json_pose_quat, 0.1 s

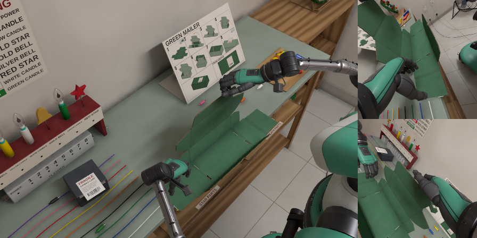R 480 -232 262, 20 13 -97, 94 26 23, 0, tips 65 96 80, 23 80 105, 6 86 107, -13 80 105, -31 69 91. L 534 65 71, 0 -1 -100, 5 100 -1, 74, tips 15 -2 125, 21 -92 126, 4 -92 125, -12 -93 122, -28 -94 108. Base. Camera 221 587 1142, 33 -55 -76, -86 -51 0
{"right": {"position": [0.480, -0.232, 0.262], "rotation": [0.038, 0.599, 0.792, 0.114], "gripper": 0.000, "thumb": [0.065, 0.096, 0.080], "index": [0.023, 0.080, 0.105], "middle": [0.006, 0.086, 0.107], "ring": [-0.013, 0.080, 0.105], "little": [-0.031, 0.069, 0.091]}, "left": {"position": [0.534, 0.065, 0.071], "rotation": [0.002, 0.027, 1.000, -0.003], "gripper": 0.074, "thumb": [0.015, -0.002, 0.125], "index": [0.021, -0.092, 0.126], "middle": [0.004, -0.092, 0.125], "ring": [-0.012, -0.093, 0.122], "little": [-0.028, -0.094, 0.108]}, "base": [0.000, 0.000, 0.000]}

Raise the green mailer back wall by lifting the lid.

{"right": {"position": [0.472, -0.281, 0.212], "rotation": [0.004, 0.626, 0.768, 0.135], "thumb": [0.064, 0.095, 0.080], "middle": [0.005, 0.083, 0.111], "ring": [-0.013, 0.078, 0.106]}, "left": {"position": [0.526, 0.053, 0.112], "rotation": [0.000, 0.030, 1.000, -0.001], "gripper": 0.076, "thumb": [0.015, -0.001, 0.125], "index": [0.021, -0.091, 0.126]}}
